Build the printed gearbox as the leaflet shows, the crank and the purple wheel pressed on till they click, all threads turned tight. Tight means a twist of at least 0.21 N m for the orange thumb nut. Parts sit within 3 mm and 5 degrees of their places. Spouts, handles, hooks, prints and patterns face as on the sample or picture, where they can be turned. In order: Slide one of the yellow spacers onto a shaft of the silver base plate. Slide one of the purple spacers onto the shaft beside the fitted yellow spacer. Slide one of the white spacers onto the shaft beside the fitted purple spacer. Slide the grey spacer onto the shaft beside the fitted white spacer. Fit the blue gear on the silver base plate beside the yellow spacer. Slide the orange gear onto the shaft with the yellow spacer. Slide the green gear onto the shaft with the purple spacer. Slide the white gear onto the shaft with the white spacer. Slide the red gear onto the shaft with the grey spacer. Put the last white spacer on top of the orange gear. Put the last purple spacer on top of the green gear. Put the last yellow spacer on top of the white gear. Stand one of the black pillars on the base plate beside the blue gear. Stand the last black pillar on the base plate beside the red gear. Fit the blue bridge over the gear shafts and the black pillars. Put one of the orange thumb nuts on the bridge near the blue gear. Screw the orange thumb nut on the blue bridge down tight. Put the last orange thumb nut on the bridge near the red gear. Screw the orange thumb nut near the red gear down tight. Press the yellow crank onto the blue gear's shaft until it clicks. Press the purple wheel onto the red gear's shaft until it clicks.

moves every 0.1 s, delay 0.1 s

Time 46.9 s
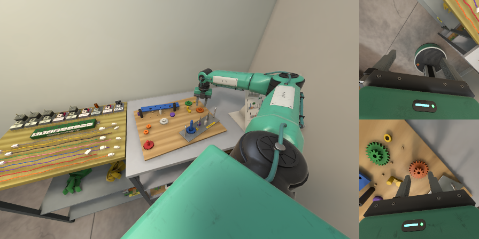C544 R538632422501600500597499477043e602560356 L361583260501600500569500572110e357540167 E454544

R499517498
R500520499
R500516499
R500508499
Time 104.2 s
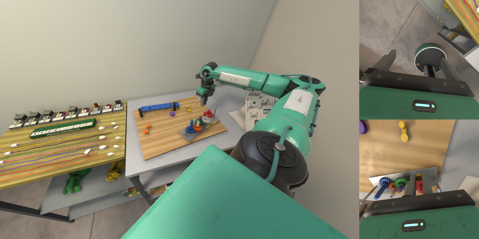C544 R538616402501600500578499563015e613559346 L361582260501600500569500572110e357539167 E454544

R507501458
R506511473
R502513488
R500509497
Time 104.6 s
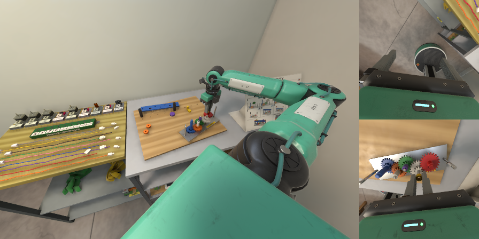C544 R541616385501600500578500563015e620562337 L361582260501600500569500572110e356540168 E454544

hold
hold
hold
R500503498
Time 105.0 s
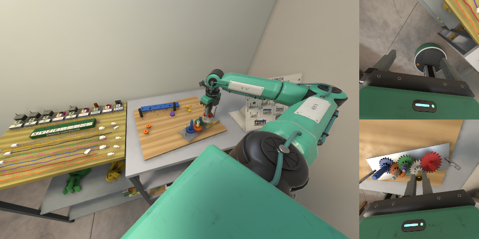C544 R541619385501600499578500563015e621562336 L361582260501600500569500572110e356540167 E454544

R500508499
R500510499
R501509499
R501510499
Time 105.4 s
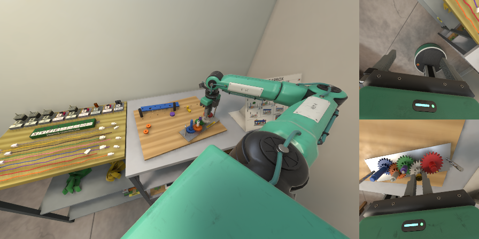C544 R541622385501600499578500563015e620562336 L361582260501600500569500572110e356540167 E454544

R500509499
R500506499
R500502499
hold
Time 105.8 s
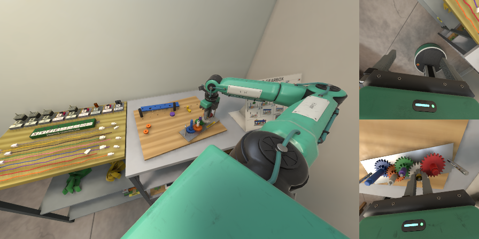C544 R541626385501600499578500563015e620561337 L361582260501600500569500572110e356540167 E454544

hold
R500499499500500500510
hold
hold
hold
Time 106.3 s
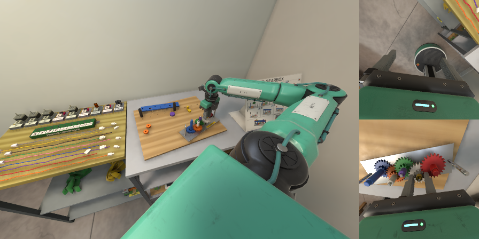C544 R541626385501600499578500563025e620561337 L361582260501600500569500572110e356540167 E454544

R501493499
R501483498
R494475500501500500509
R482472502
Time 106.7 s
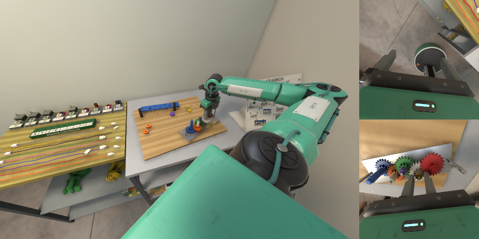C544 R541623384500600499578500563025e621561336 L361582260501600500569500572110e356540167 E454544

R468477504
R456489507
R449498509
R447501508
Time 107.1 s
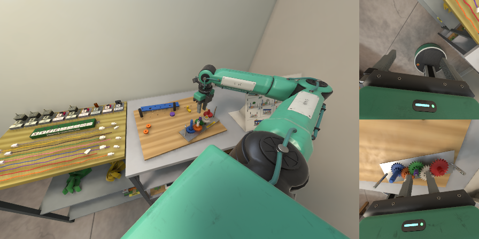C544 R529615387501600500578499563034e612560346 L361582260501600500569500572110e356540168 E454544

R447500507500500500500
R448500507
R448500508e452493530 Le500500500
R448500508e451492527
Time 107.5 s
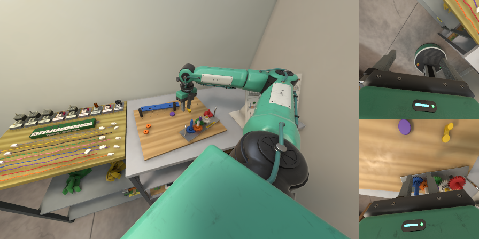C544 R506615391501600500578499563034e594558361 L361582260501600500569500572110e357540167 E454544

R447499509e450494524
R448501508e449496521
R448500508
R448500508
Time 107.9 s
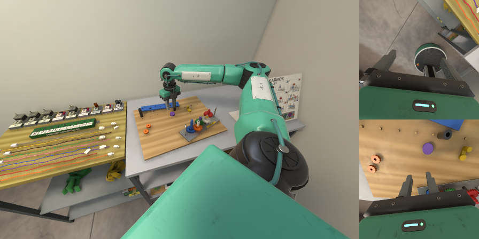C544 R481616395501600500578499563034e568555373 L361582260501600500569500572110e357539167 E454544

R447500508500500501500
R448501509
R448500509
R448500508
